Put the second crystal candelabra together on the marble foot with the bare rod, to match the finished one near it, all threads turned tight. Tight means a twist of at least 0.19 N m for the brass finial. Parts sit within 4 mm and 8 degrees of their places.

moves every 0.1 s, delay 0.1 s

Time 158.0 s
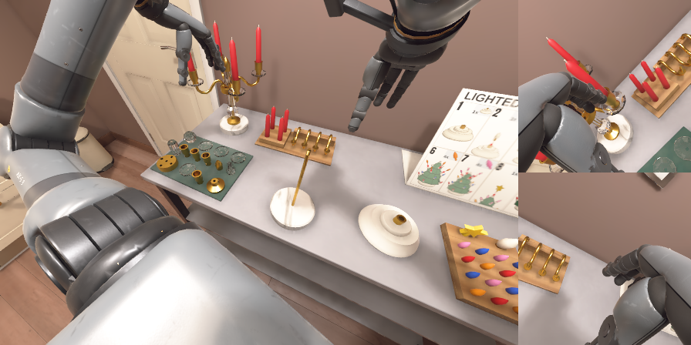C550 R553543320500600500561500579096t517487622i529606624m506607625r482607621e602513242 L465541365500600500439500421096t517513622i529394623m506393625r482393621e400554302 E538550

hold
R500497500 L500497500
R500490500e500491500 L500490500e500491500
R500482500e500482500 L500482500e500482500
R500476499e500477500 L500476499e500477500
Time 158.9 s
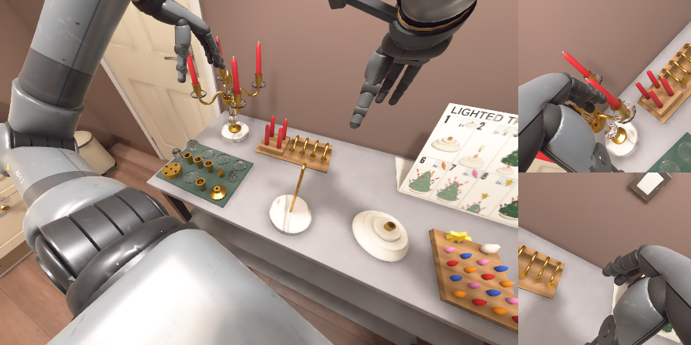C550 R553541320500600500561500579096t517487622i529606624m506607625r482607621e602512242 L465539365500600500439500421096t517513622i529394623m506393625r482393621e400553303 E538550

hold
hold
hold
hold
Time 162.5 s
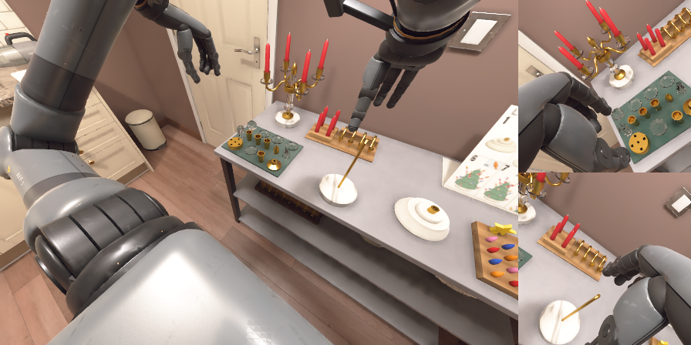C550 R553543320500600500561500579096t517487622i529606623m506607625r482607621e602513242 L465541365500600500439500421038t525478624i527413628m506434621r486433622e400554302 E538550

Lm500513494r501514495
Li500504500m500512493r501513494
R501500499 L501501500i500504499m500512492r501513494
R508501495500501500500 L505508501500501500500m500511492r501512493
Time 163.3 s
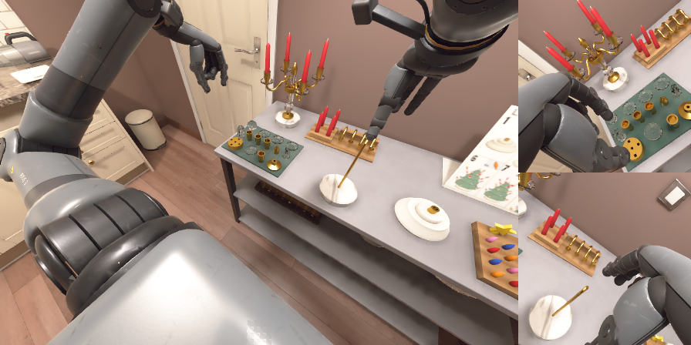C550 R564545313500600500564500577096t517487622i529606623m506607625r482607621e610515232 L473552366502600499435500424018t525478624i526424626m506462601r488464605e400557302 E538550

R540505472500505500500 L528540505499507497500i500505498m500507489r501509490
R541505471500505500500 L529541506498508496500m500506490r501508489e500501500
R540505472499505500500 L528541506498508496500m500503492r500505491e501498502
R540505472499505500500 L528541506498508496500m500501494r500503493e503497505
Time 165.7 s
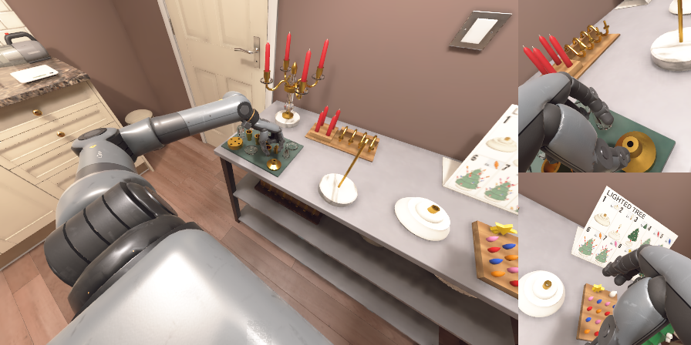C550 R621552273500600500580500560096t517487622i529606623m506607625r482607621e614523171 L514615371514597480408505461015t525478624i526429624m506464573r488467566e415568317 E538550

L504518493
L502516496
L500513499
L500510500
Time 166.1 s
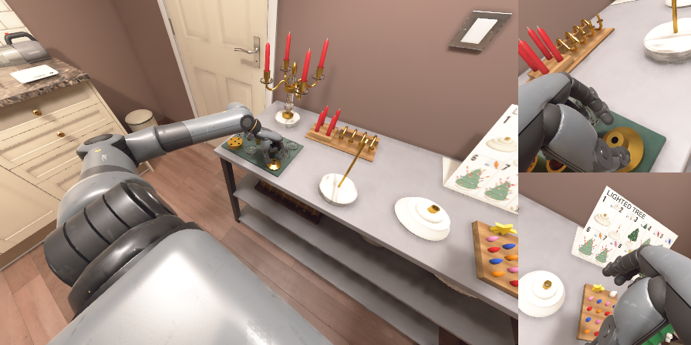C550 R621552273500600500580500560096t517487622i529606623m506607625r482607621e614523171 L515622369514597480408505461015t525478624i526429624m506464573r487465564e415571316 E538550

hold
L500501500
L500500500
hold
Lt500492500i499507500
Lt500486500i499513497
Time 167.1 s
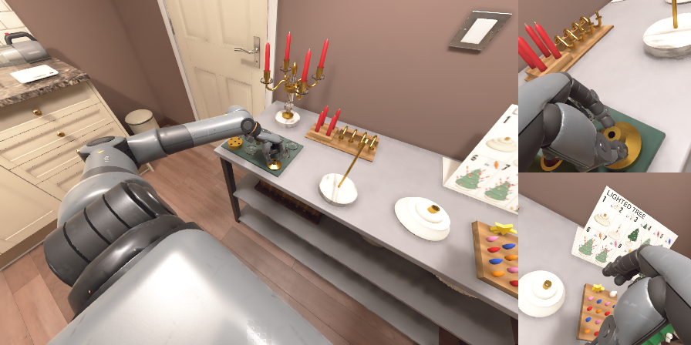C550 R621552273500600500580500560096t517487622i529606623m506607625r482607621e614523171 L515623369514597480408505461004t525471626i525437623m506464573r487465564e416571316 E538550

Lt499471491
Lt499474492
Lt500478493
Lt501482494
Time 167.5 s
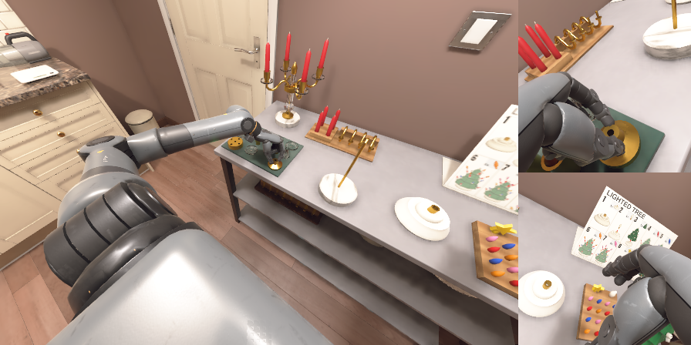C550 R621552273500600500580500560096t517487622i529606623m506607625r482607621e614523172 L515623369514597480408505461001t522466626i525434624m506464573r487465564e416571317 E538550

hold
hold
L500497500
L500492500
L501483500
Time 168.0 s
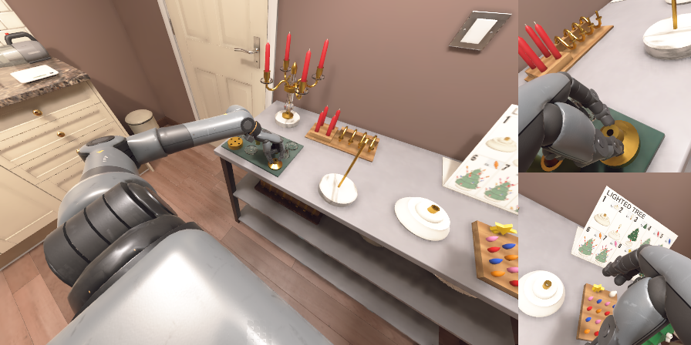C550 R621552273500600500580500560096t517487622i529606623m506607625r482607621e614523171 L515622369514597480408505461001t521466625i525434624m506464573r487465564e415571316 E538550

L504474498
L513466493
L523463489
L529463487
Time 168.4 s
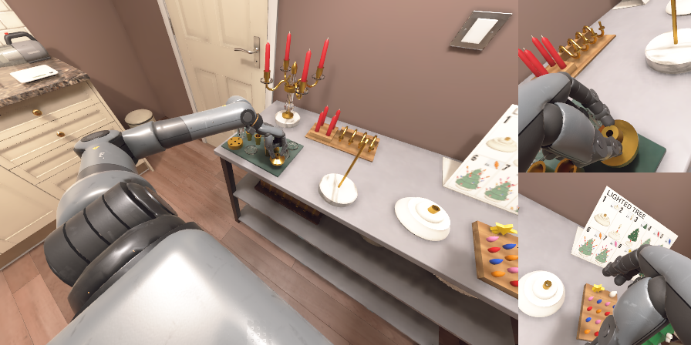C550 R621551273500600500580500560096t517487622i529606623m506607625r482607621e614523171 L519611367514597480408505461001t520466625i525434624m506464573r487465564e417567319 E538550

L532464485
L534464484
L534464485
L534463485
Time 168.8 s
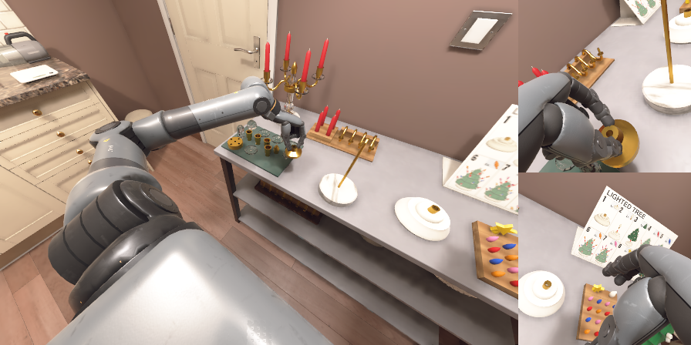C550 R621552273500600500580500560096t517487622i529606623m506607625r482607621e614523171 L533596361514597480408505461001t520466625i525434624m506464573r487465564e425566326 E538550

L534463485501500500500
L533464485
L533463485
L532463486
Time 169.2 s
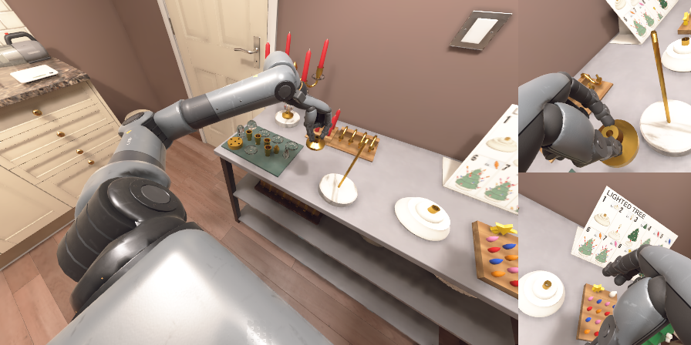C550 R621552273500600500580500560096t517487622i529606623m506607625r482607621e614523171 L548580355514597480408505461001t520466625i525434624m506464573r487465564e439564333 E538550

L532463486
L532465485
L529469486
L522476489501500500500
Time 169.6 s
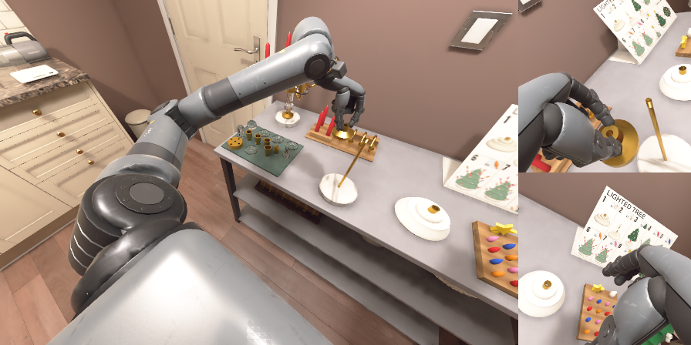C550 R621552273500600500580500560096t517487622i529606623m506607625r482607621e614523171 L562565349514597479408505461000t520466625i525434624m506464573r487465564e455559338 E538550

L515483492
L507491496
hold
L499499500
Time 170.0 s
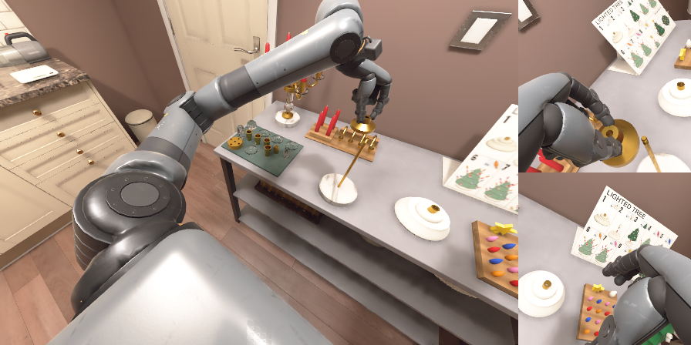C550 R621552273500600500580500560096t517487622i529606623m506607625r482607621e614523171 L568559346514597480408505461000t520466625i525434624m506464573r487465564e460557338 E538550

hold
L500499498
L502500492498501502500
L504501485497501504500
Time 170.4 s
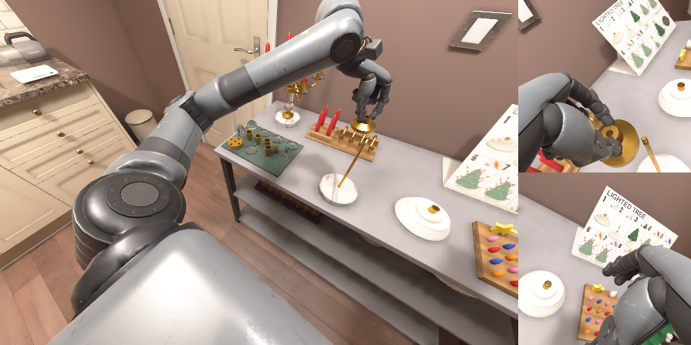C550 R621552273500600500580500560096t517487622i529606623m506607625r482607621e614523171 L568559346514597480408505461000t520466625i525434624m506464573r487465564e461557338 E538550

L506502482497501504500
L506503482498501504500
L503504489
L500506496499501501500
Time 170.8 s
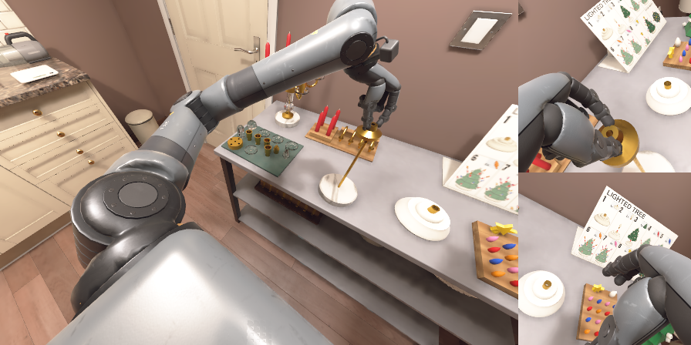C550 R621552273500600500580500560096t517487622i529606623m506607625r482607621e614523171 L570561338508597476407498462000t520466625i525434624m506464573r487465564e464556339 E538550

L499506500
L500505500
hold
hold
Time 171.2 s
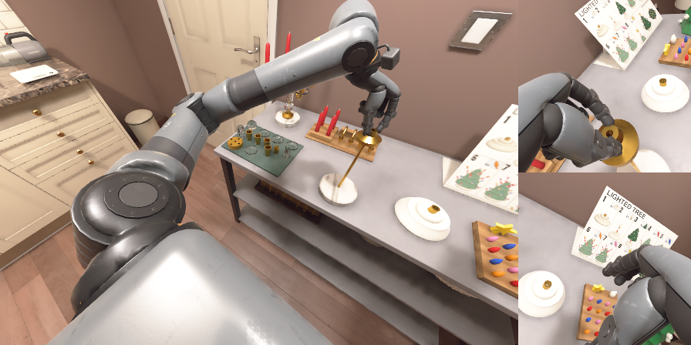C550 R621552273500600500580500560096t517487622i529606623m506607625r482607621e614523171 L571564338507597475407497463000t520466625i525434624m506464573r487465564e464558338 E538550

hold
L499499500
L499501500
L499509500
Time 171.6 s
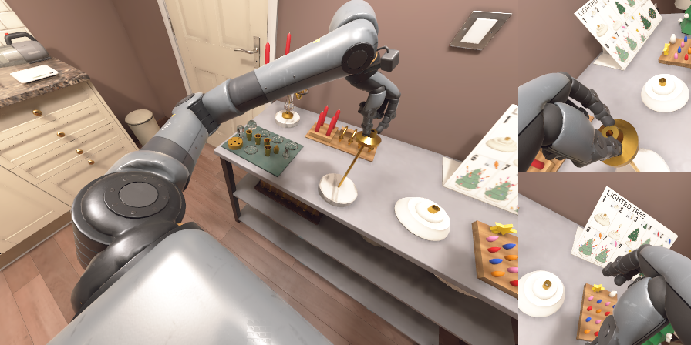C550 R621552273500600500580500560096t517487622i529606623m506607625r482607621e614523171 L571564338507597475407497463000t520466625i525434624m506464573r487465564e464558338 E538550

L500519500
L500527500
L500531500e490512497
L500533499500500499500
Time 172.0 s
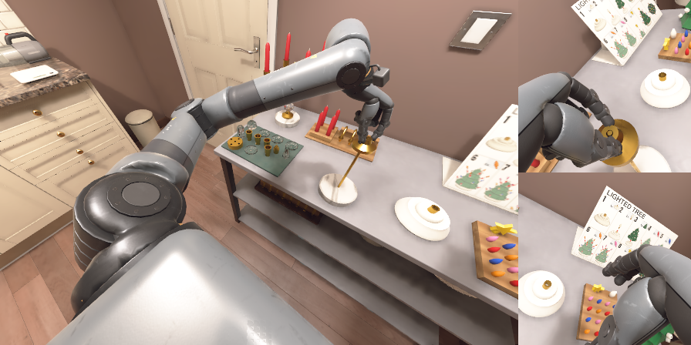C550 R621552273500600500580500560096t517487622i529606623m506607625r482607621e614523171 L571573338507597475407497463000t520466625i525434624m506464573r487465564e461563337 E538550

L500533499
L500533499
L500532500
L500532500
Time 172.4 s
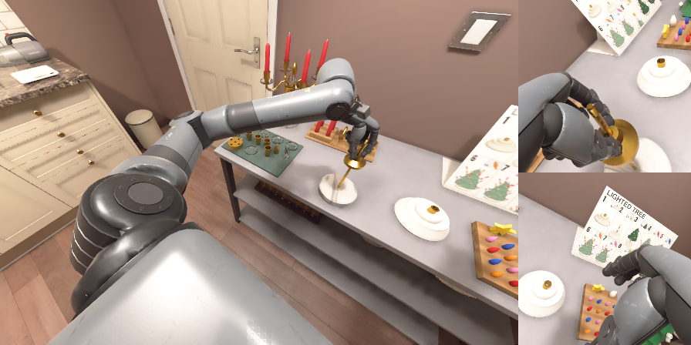C550 R621552273500600500580500560096t517487622i529606623m506607625r482607621e614523171 L571589338507597475407497463000t520466625i525434624m506464573r487465564e458569336 E538550

L500532499
L500532499
L500533500
L501533500
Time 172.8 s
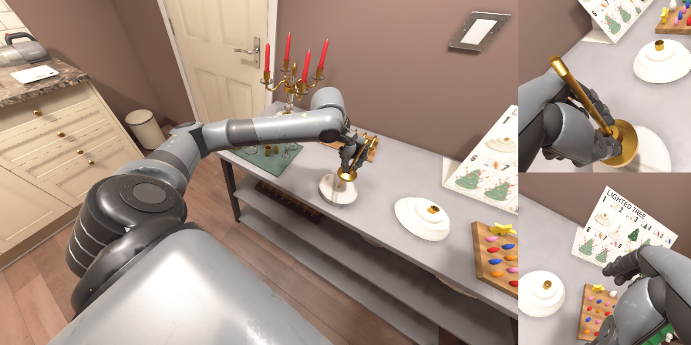C550 R621552273500600500580500560096t517487622i529606623m506607625r482607621e614523171 L571604338507597475407497463000t520466625i525434624m506464573r487465564e457576333 E538550

L501530500
L500523499500499499500
L500515499
L500509499
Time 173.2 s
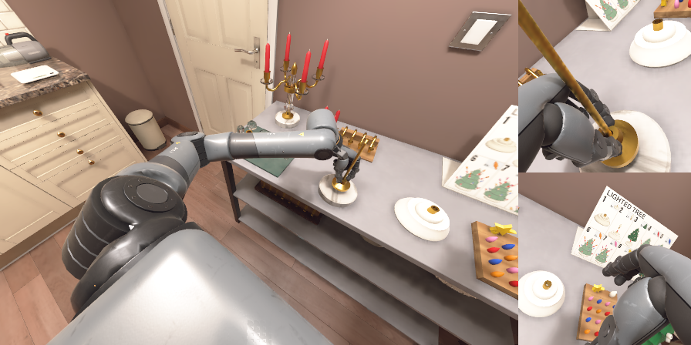C550 R621552273500600500580500560096t517487622i529606623m506607625r482607621e614523171 L570616338507597475407498462000t520466625i525434624m506464573r487465564e456580331 E538550

L501506500
L501503500
hold
hold
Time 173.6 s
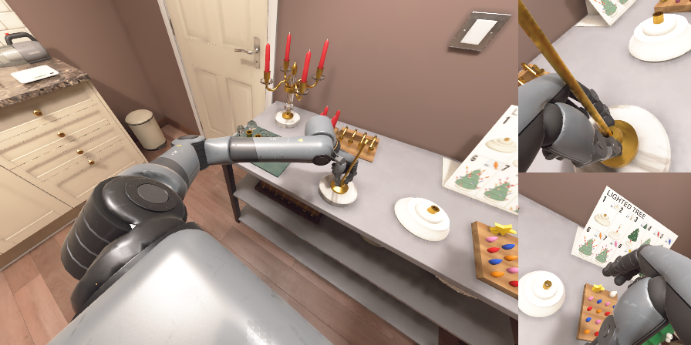C550 R621552273500600500580500560096t517487622i529606623m506607625r482607621e614523171 L571618338507597476407498462000t520466625i525435624m506464573r487465564e456581331 E538550

Lt510517499i501492500
Lt512516499i501493499
Lt513517499
L499501500t503517498i501491500
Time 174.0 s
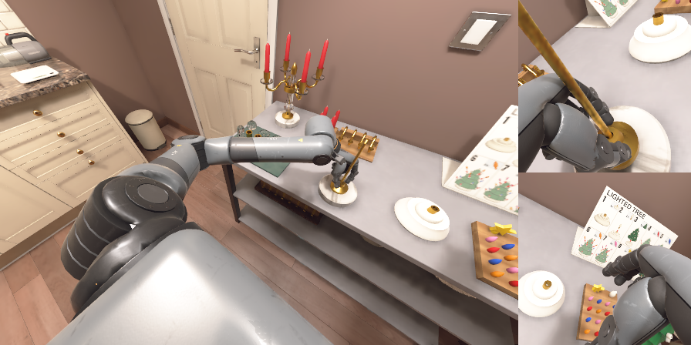C550 R621552273500600500580500560096t517487622i529606623m506607625r482607621e614523171 L571618338508597476407498462018t531480624i526428623m506464573r487465564e456581331 E538550

L499501500t496506499i500495501
Lt493500500
Lt495495500i500500501
Lt497495500
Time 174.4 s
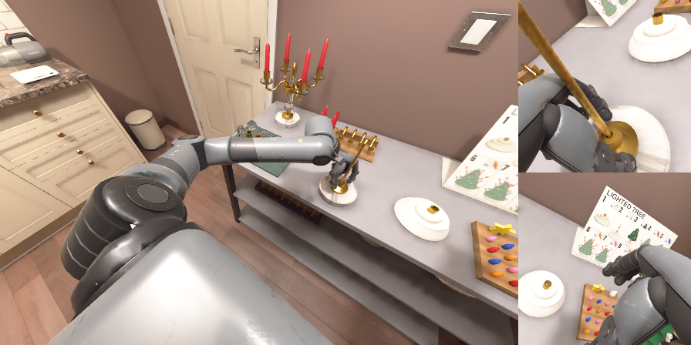C550 R621552273500600500580500560096t517487622i529606623m506607625r482607621e614523171 L571618338508597476407498462025t526485624i526423624m506464573r487465564e456581331 E538550

Lt499497500
Li500501500
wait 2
L498498504
L497497508
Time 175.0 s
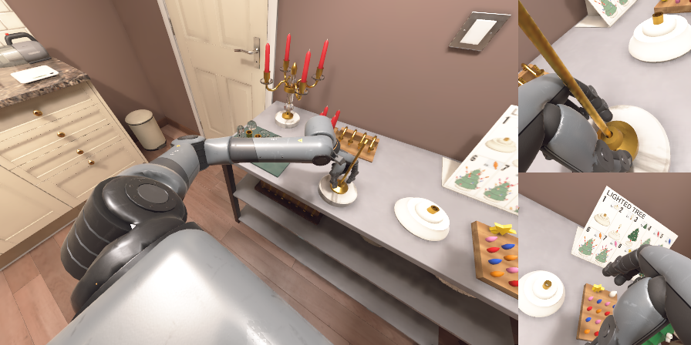C550 R621552273500600500580500560096t517487622i529606623m506607625r482607621e614523171 L570618338508597476407498462022t525482624i526424624m506464573r487465564e455581331 E538550

L496496510
L496497509
L498498505
hold
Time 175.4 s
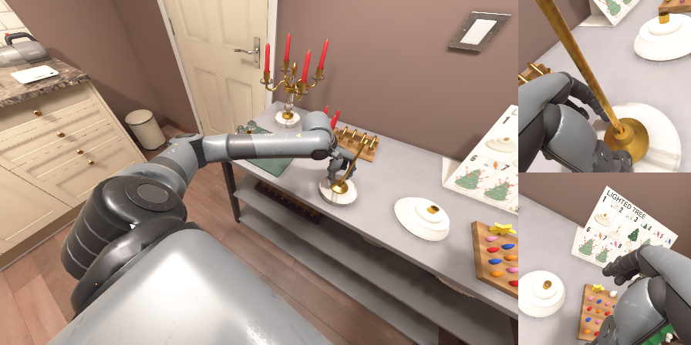C550 R621552273500600500580500560096t517487622i529606623m506607625r482607621e614523171 L569617342508597476407498462022t525482624i526424624m506464573r487465564e454580331 E538550

hold
L500500500
hold
Lt499503500i500495501m500500504
Lt497512501i501485502m500494522r500499500
Lt494520501i502479501m500472544r500497501
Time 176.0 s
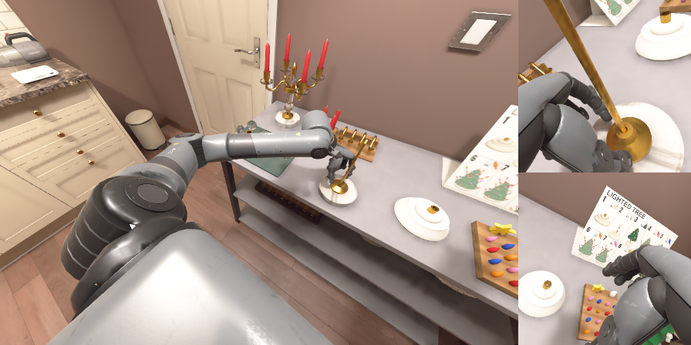C550 R621552273500600500580500560096t517487622i529606623m506607625r482607621e614523171 L569617342508597476407498462024t525484624i526422625m506464575r487465564e454580331 E538550

Lt493523499i502476498m500441546r500496502
Lt495519497i502484497m500436529r500496502
Lt497512497i501491498m500455509r500497502
Lm500479499r500498501
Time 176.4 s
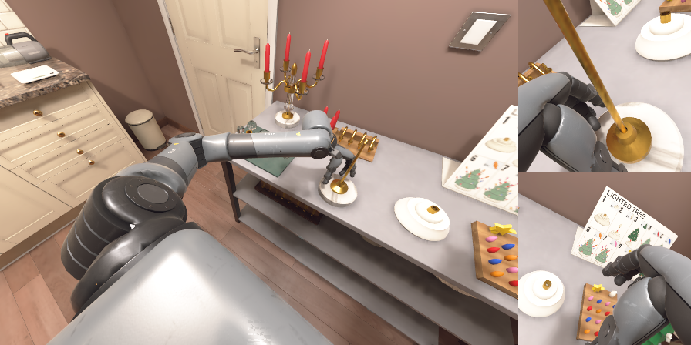C550 R621552273500600500580500560096t517487622i529606623m506607625r482607621e614523171 L569617342508597476407498462091t518508623i529396624m506405626r487461566e454580331 E538550

Lm500493499
hold
L499500501t500498501i499506501m500503500
L493498507500499500500t500492502i499512501m500509500
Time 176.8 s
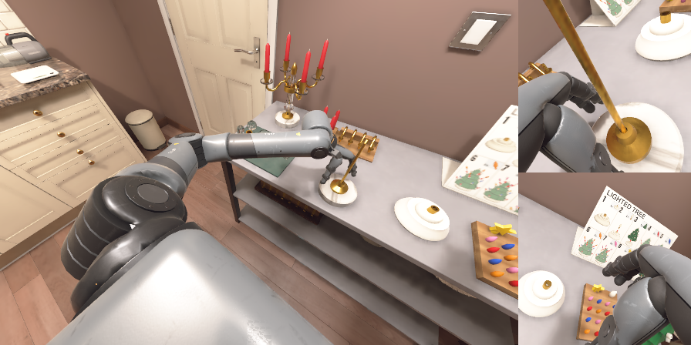C550 R621552273500600500580500560096t517487622i529606623m506607625r482607621e614523171 L569617342508597476407498462096t517513622i529394624m506393624r487460567e454580331 E538550

L484496516499497500500t500489502i499515501m500512500
L474495525499495500500t500487501i499512500m500512500e477488501
L467494532500493500500i500505500m500512500
L463492537500492500500t500494500i500503500m500505500
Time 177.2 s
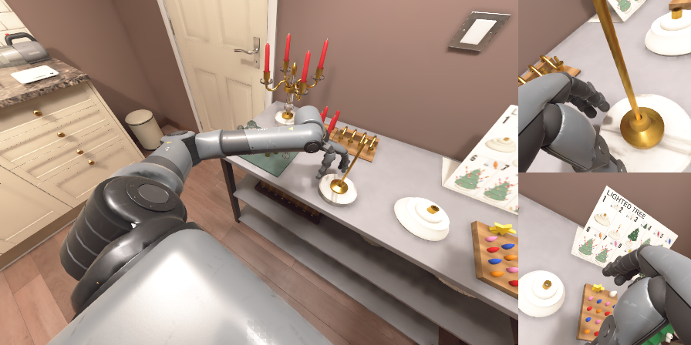C550 R621552273500600500580500560096t517487622i529606623m506607625r482607621e614523171 L560615350509597476410498457076t517502624i527411625m506407624r487460567e445575331 E538550

L462493538500491500500i500502500m500505500
L463494538500490500500t500497498m500502500
L463495538500489500500t500501500i500503500m500504500r500500499
L462495538500489500500t500488500i499508500m500508499r500500497
